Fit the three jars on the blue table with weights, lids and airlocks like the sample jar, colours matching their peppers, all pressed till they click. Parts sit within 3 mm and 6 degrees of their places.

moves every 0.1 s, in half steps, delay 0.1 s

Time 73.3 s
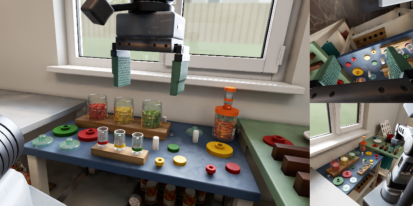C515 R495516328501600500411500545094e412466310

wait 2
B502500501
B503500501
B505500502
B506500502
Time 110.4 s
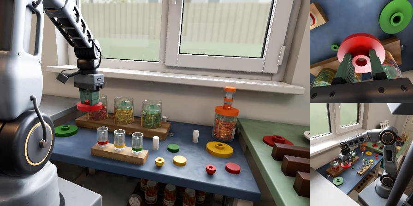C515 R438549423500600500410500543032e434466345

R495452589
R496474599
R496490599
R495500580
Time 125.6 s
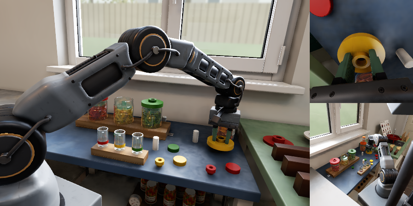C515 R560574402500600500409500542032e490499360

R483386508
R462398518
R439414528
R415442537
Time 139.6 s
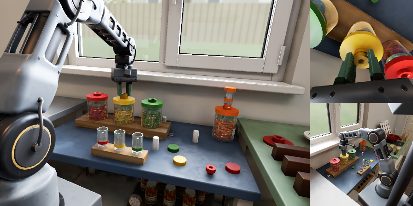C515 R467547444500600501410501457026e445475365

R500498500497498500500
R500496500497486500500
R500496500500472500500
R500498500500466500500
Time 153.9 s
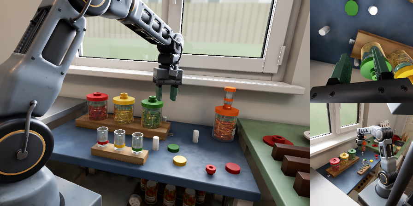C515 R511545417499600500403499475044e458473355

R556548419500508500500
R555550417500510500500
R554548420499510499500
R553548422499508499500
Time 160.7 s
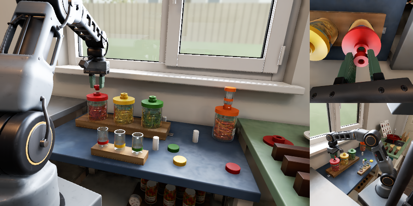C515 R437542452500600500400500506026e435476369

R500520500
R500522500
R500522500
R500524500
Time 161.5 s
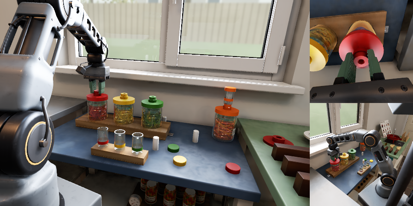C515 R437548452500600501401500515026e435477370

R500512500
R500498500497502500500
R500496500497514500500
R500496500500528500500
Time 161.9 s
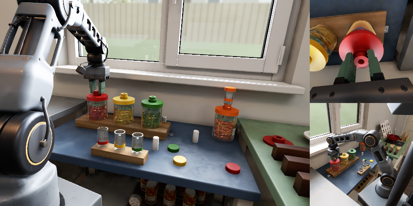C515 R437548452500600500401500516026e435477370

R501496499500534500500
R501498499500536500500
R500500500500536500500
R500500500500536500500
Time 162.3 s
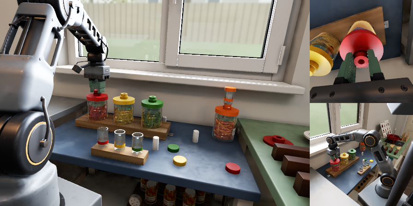C515 R437547452500600500407500537026e435477370

R500500500500536500500
R500500500500536500500
R500500500500536500500
R500500500500536500500
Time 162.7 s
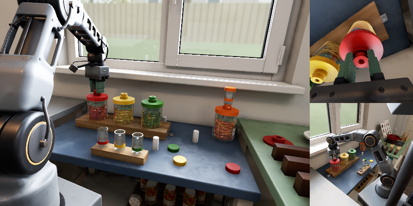C515 R437547452500600500420500560026e435477370

R501500499500536500500
R501500499501532499500
R500506500501520499500
R501514501500508500500
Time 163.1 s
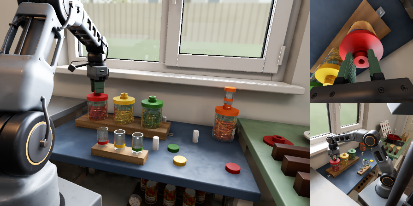C515 R437547452500600500438500579024e435477370

R500524500
R500534500
R500534500
hold
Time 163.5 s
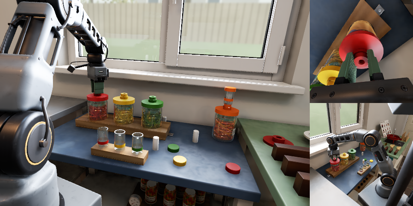C515 R437548452500600501441499581025e435477370

hold
R501514501
R501500501497502500500
R500496500497514500500
R500496500500526500500
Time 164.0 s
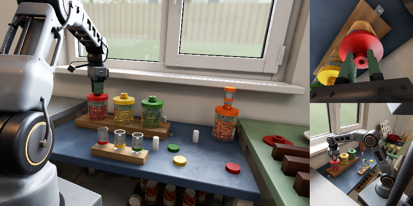C515 R437548452500600500442500581025e435477370

R503496500501534499500
R501496499501536499500
R500496500500536500500
R500496500500536500500
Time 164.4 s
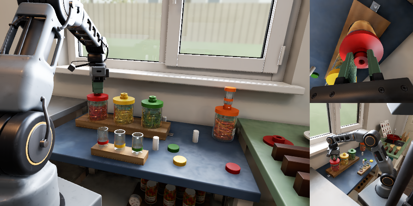C515 R437547452500600500461500592025e435477369

R500498500500536500500
R501498499500534500500
R501504499500522500500
R501514499
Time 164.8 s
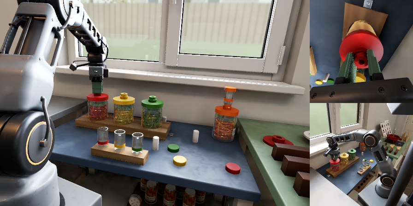C515 R437547452500600500486500599025e435477370

R500524500
R500534500
hold
R500534500
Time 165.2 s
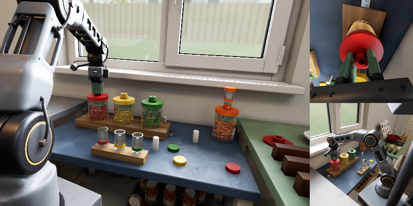C515 R437548452500600501489499599025e435477370

hold
hold
R500516500497500500510
R500502500497500500511
R500500500
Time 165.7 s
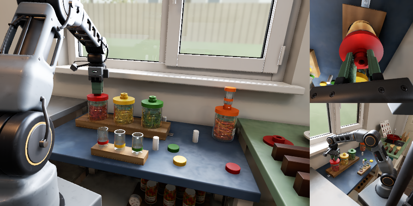C515 R437548452500600501490499599025e435477370

hold
hold
R501496499
R500480497
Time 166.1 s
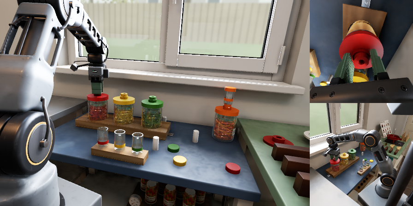C515 R437548452500600500490500599036e435477370

R502464496500496500511
R505462482500490500500
R513472467500482500500
R518486451500472500500
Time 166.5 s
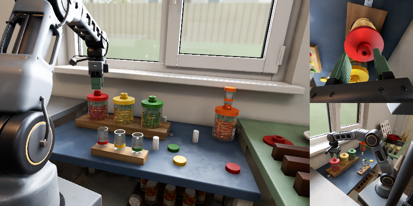C515 R438541450500600500485500599047e435475367

R520498441499466501500
R523510436499464501500
R524516435500462500500
R524520435500462500500
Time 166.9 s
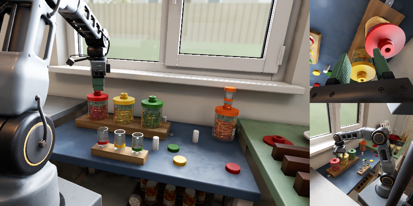C515 R441541439500600500465500594047e436470357

R521520434499464499500
R521520434499464499500
R523520436500464500500
R523522436499462501500
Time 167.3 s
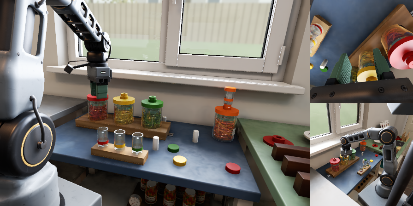C515 R446545425500600500441500581047e436466346

R524522435499462501500
R523522436500464500500
R521520434500464500500
R521520434499462499500
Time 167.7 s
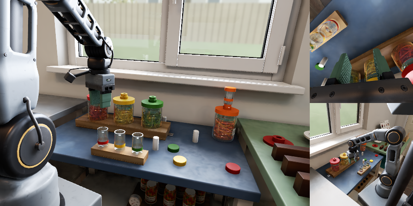C515 R451550410500600501420499559047e436465336

R523522436499462499500
R523522436500464500500
R522520439499466501500
R518516451499472501500
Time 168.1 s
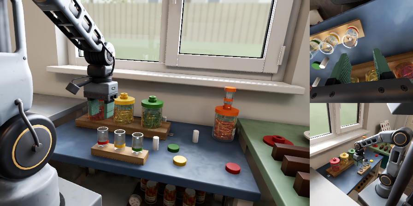C515 R456555397500600501407500536047e434464327

R513512467500480500500
R505506482
R502500493499496499500
R500500500
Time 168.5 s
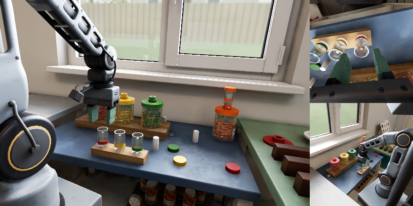C515 R458557390500600501403500524047e432464322

hold
R500502500500500500497
R501516501
R503532503
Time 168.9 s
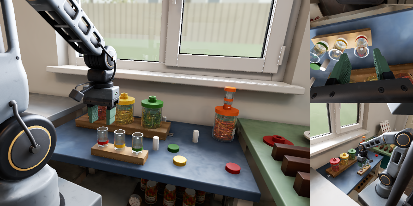C515 R458557391500600500403500524047e432464322

R503548503
R500554503
R500546503
R500532500
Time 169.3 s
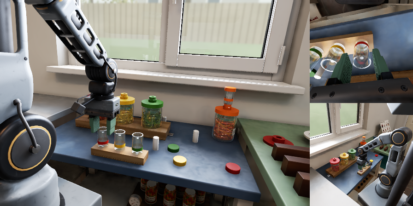C515 R458567391500600500403500524044e434464328

hold
R500504500
R500500500
R500500500500500500476
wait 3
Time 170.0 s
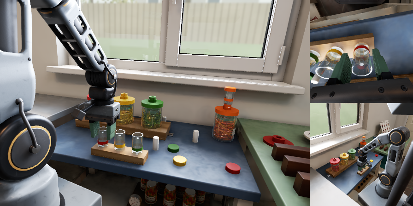C515 R459570391500600500403500524044e436464331

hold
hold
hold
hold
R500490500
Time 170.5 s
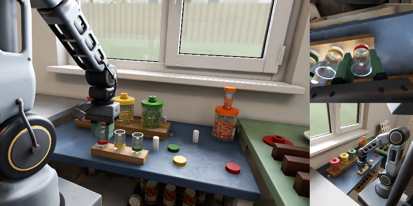C515 R459570391500600500403500524033e436464331

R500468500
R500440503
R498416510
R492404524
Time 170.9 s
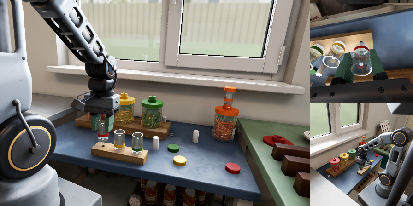C515 R458561391500600500403500524033e434464327

R485404540
R478416561
R472430579
R469446591
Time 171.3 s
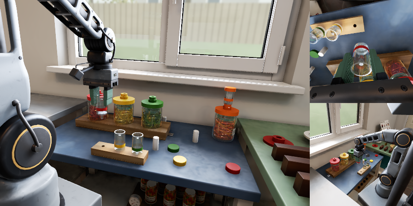C515 R455542401500600500403500524033e433464323

R466458596
R464466600
R463470602
R464470600
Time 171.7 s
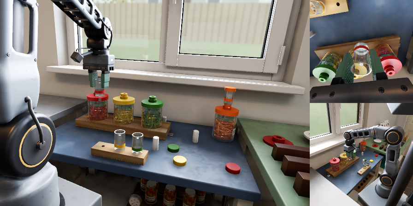C515 R448533421500600499403500524033e435465337

R464468600
R466470599
R466474596
R471486578
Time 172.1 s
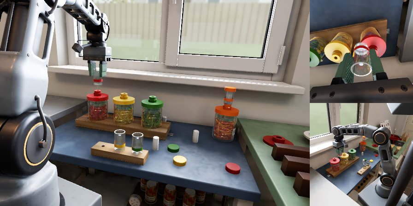C515 R440527442500600499403500524033e436470355

R479504554
R490514531
hold
hold
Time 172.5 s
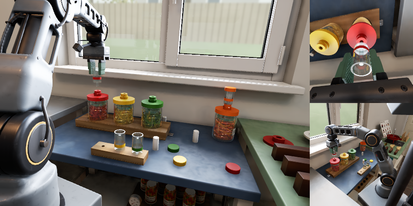C515 R437528452500600500403500524033e435475367

hold
hold
R500512500
R501524501
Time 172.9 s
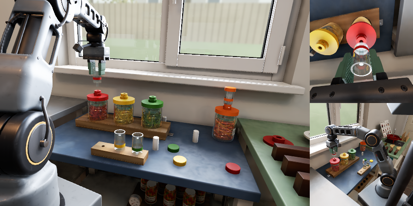C515 R437528452500600500403500524033e435475367

R501528501
R501524499
R501522499
R500524500
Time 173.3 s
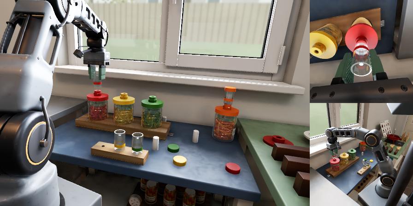C515 R437533452500600500403500524033e435476368

R500526500
R500524500
R500526500
R500534500
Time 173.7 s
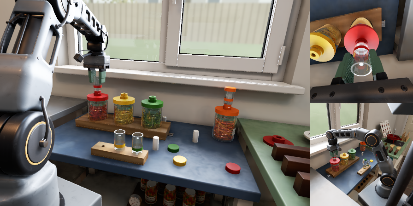C515 R437536452500600501403500524033e435476368

R500534500
hold
hold
R501518501497500500510
R501502501497500500509
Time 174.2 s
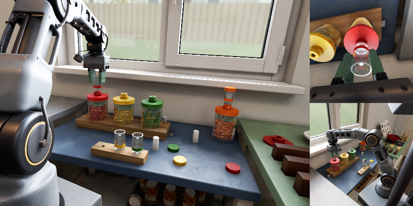C515 R437537452500600501403500524033e435476368

R500500500
R500500500
hold
hold
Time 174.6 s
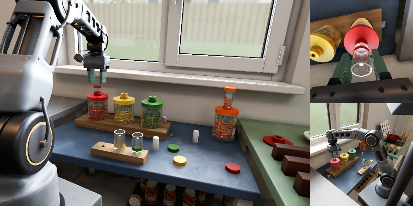C515 R437537452500600500403500524042e435476368

R500498500
R500496500
R500488500
R500476500
R500464500
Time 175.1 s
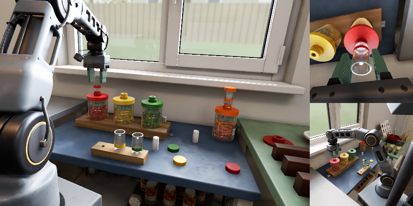C515 R437536452500600500403500524042e435476368

R501458499500500500505
R503454494
R509454486
R521470464
